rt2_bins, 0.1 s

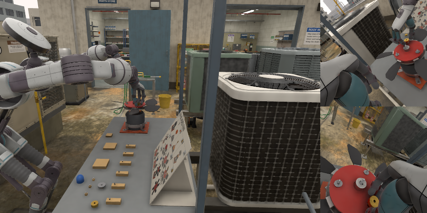R 749 87 215, 1 0 -100, 56 83 0, 28, tips 21 34 153, 34 82 155, 9 82 154. L 637 413 329, 1 0 -100, -89 46 0, 27, tips 21 -35 153, 34 -81 155, 9 -82 155. Base. Camera 752 -1294 637, 10 94 -31, 99 -10 2

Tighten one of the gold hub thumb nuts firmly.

0 128 128 128 127 129 153 196 128 128 128 128 128 128 128 128 128 128 128 128 128 128 128 198 128 128 128 128 128 128 128 128 128 128 128 128
